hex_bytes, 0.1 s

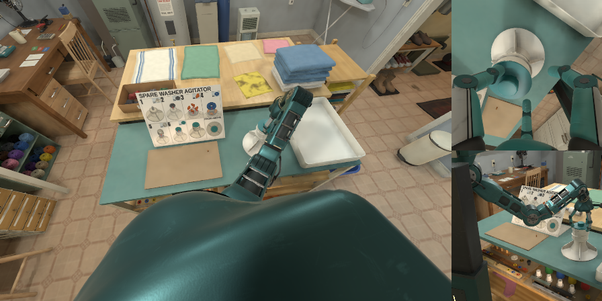R 231 575 466, 0 100 0, 10 0 -99, 84, tips 0 -52 153, 43 25 152, -43 25 152. Camera 767, 0 86 50, 100 0 0

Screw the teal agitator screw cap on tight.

7B07DE7FE8008008006E6800800800800800800800800800
